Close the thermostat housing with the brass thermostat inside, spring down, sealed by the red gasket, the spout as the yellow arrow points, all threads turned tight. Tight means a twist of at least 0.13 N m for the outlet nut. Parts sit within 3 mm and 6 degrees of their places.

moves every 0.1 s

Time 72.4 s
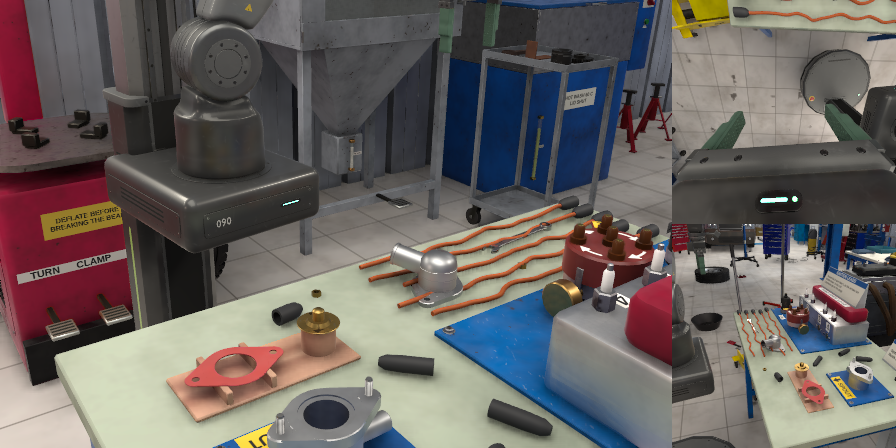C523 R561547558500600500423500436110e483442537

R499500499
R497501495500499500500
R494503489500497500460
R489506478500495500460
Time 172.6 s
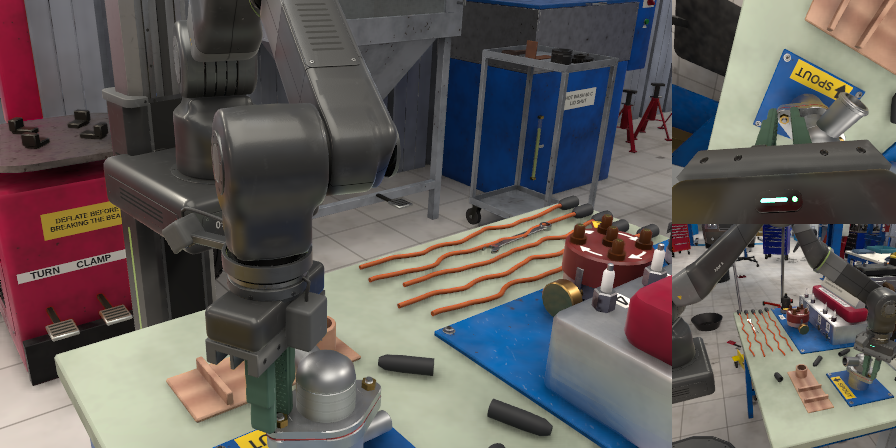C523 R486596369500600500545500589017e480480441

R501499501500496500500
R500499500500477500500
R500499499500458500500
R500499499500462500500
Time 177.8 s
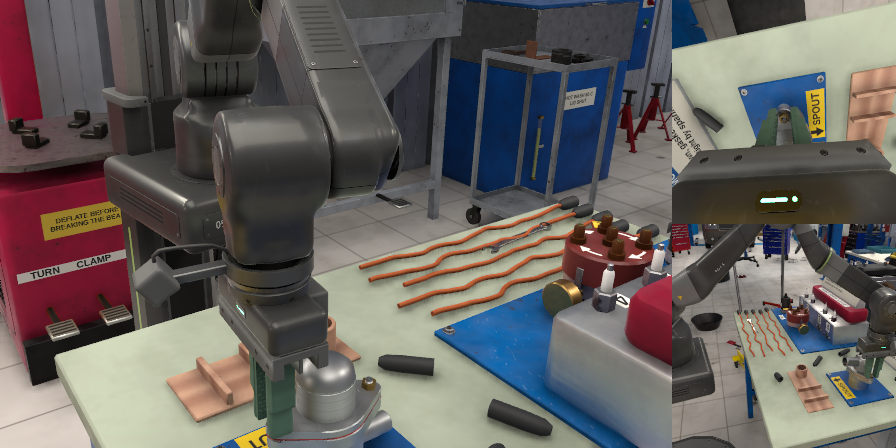C523 R486596367500600500450500586017e480481440

R501499500500482500500
R501499500500482500500
R500499500500480500500
R501499500500467499500
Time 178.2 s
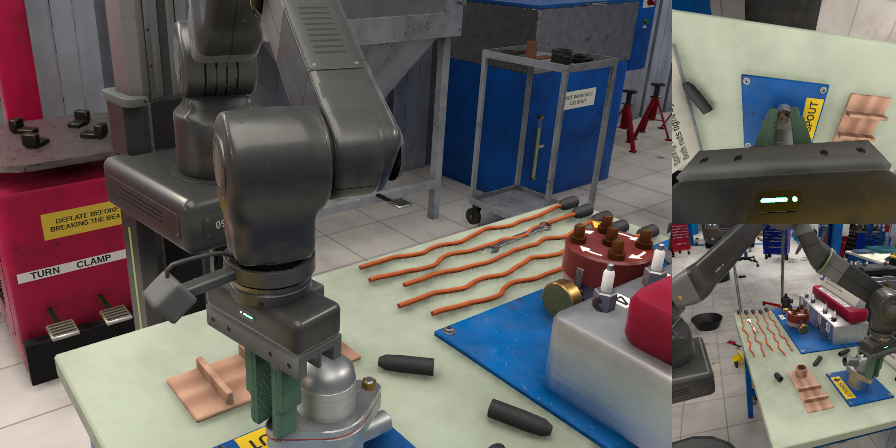C523 R486596367500600500425500566017e481481440

R502499500500453499500
R503500501499446500500
R503500501499449500483
R502499501500468500500
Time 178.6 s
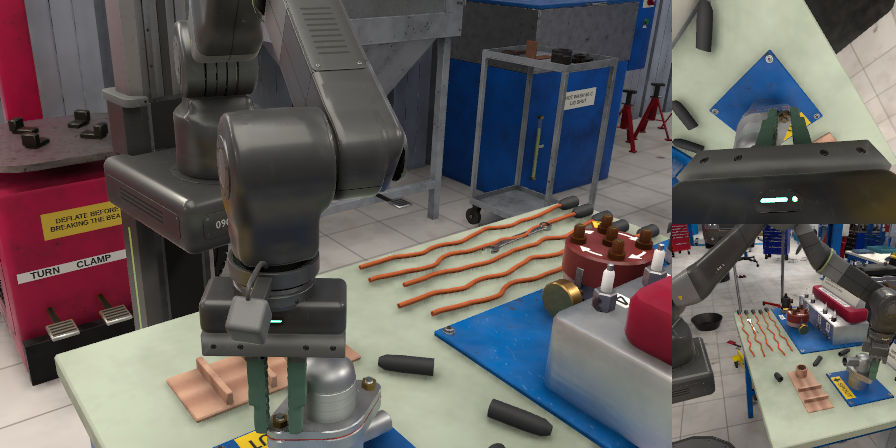C523 R487596366500600500400500498017e481481440

hold
hold
hold
hold
R500499502500501500500
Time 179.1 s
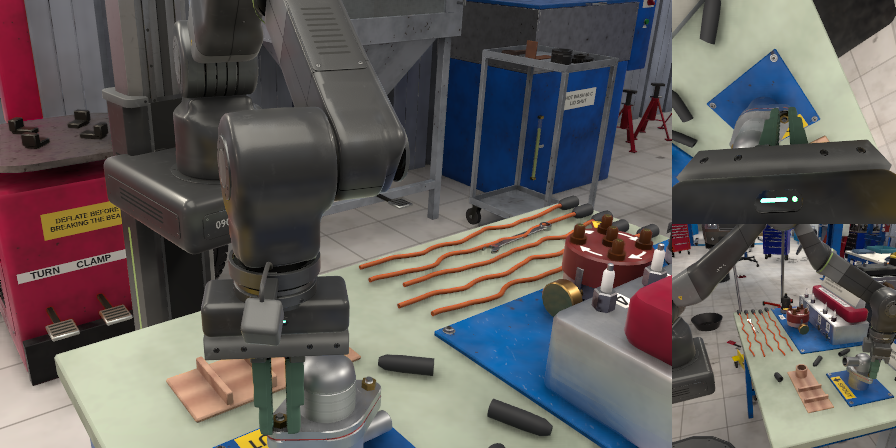C523 R488596366500600500400500494011e481481440

R499499502500508500500
R499499502500515500500
R499499502500518500500
R499499502500519500500
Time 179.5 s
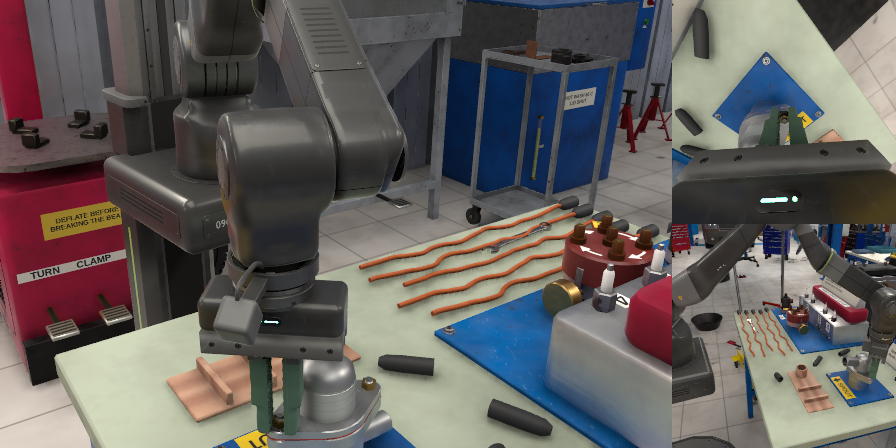C523 R487596366500600500401500515011e481481440

R499499502500519500500
R499499502500519500500
R499499502500519500500
R499499502500519500500
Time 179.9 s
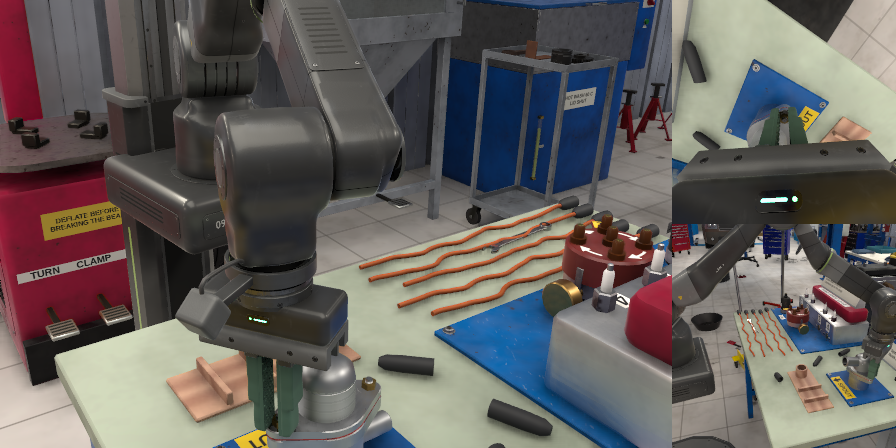C523 R487596366500600500409500542011e481481440

R499499502500519500500
R499499503500520500500
R500499501500495500500
hold
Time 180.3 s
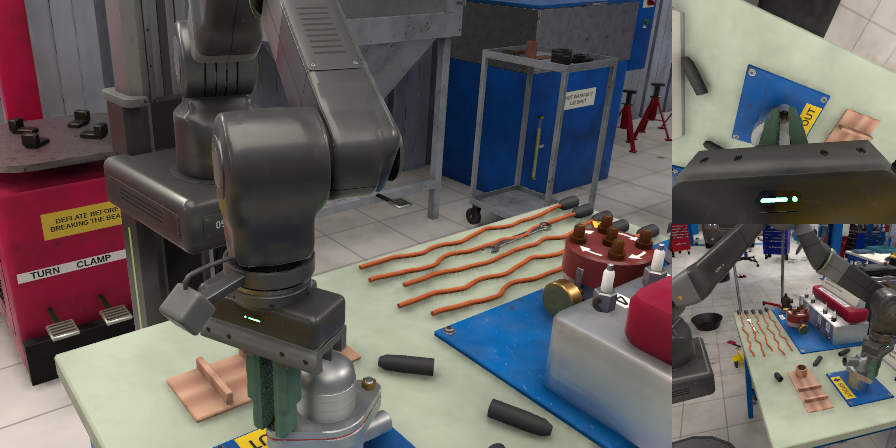C523 R487596367501600500412501548011e480481440

hold
hold
hold
R500499502500507501500
R500499502500514501500
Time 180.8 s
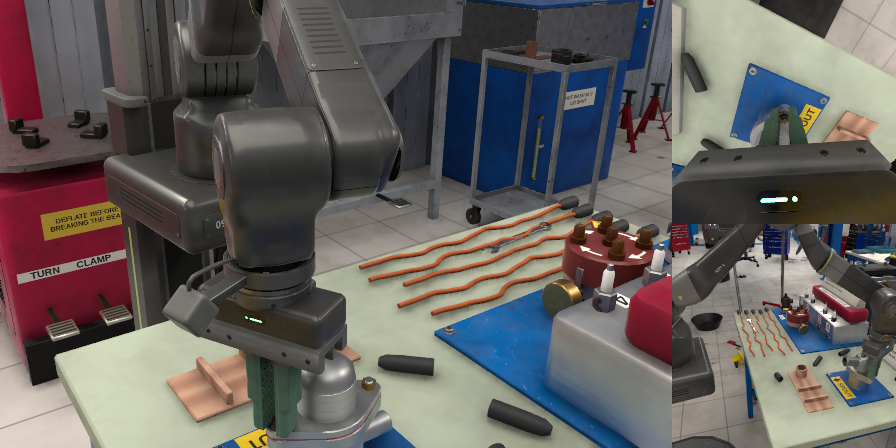C523 R487596367501600500413500549011e481481440

R500499502500512501500
R500499502
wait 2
R500499502500501500510
R500499502500501500507
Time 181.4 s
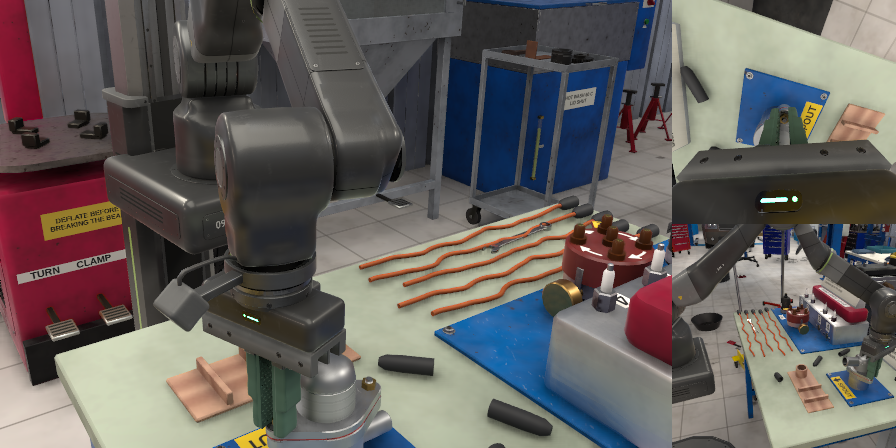C523 R486596367500600500419500559011e481481440

hold
hold
hold
hold
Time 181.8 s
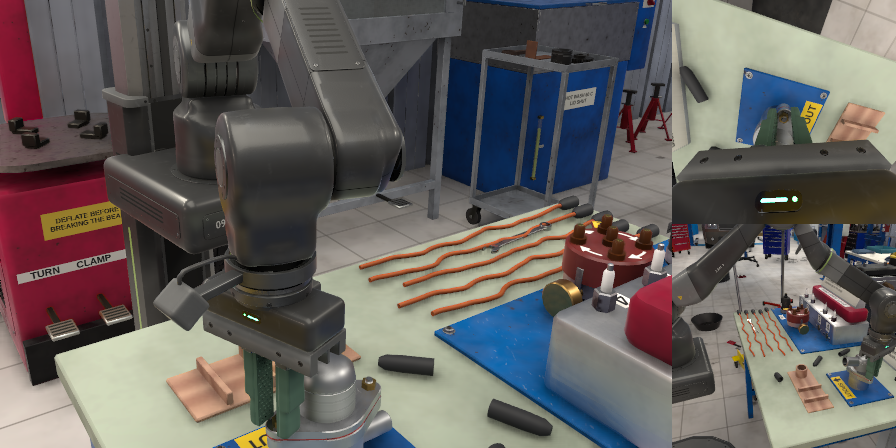C523 R486596367500600500420500559018e481481440

hold
hold
R500493501
R500485501
R500473501
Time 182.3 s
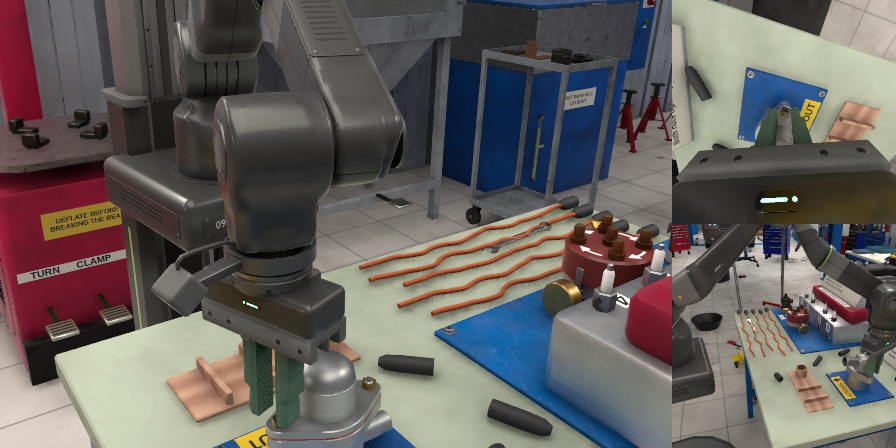C523 R486592367500600500420500560018e480480441

R500462501500500500540
R500455501500500500540
R500453501500500500540
R500454501500500500540
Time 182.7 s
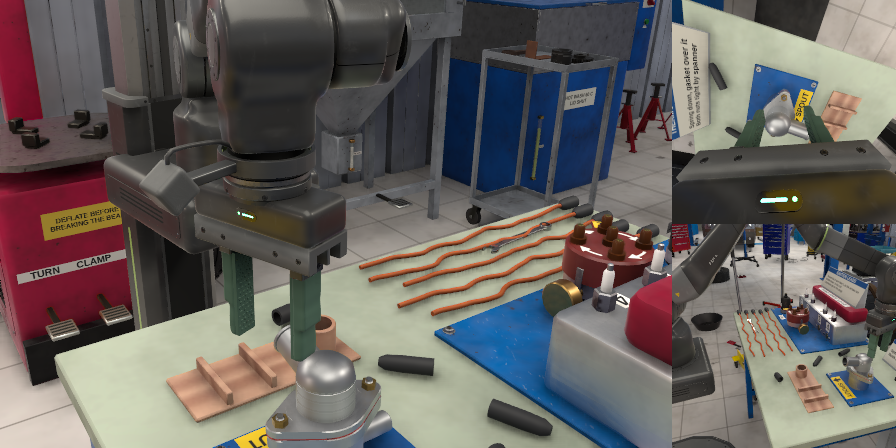C523 R486575367500600500420500560052e478472448

R500459502500500500528
R500470502
R501481501
R501491501
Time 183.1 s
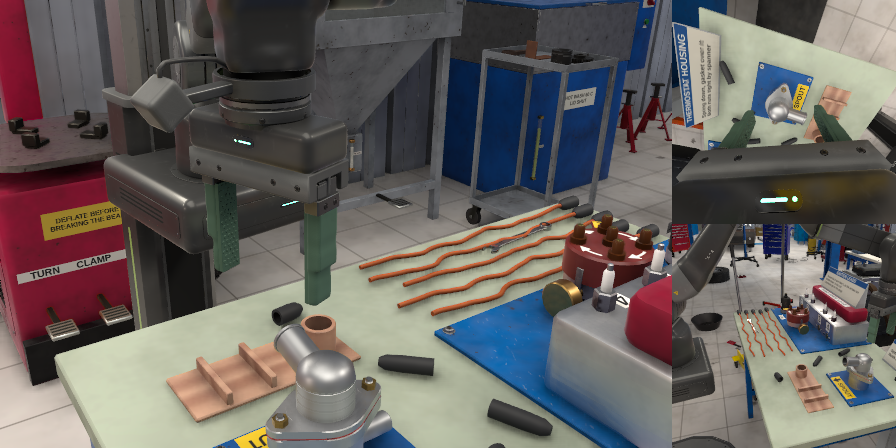C523 R487561367500600500420500560080e477467452

hold
hold
hold
hold
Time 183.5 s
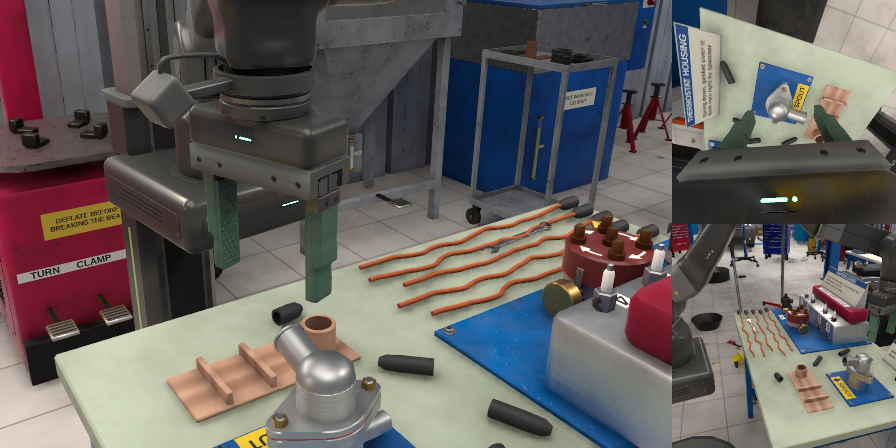C523 R487561367500600500420500559080e477467452

hold
hold
hold
hold
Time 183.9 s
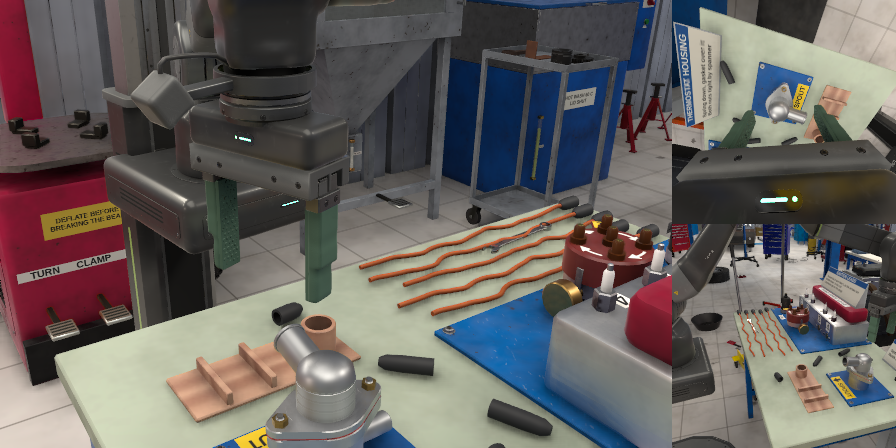C523 R487561367500600500420500559080e477467452

done
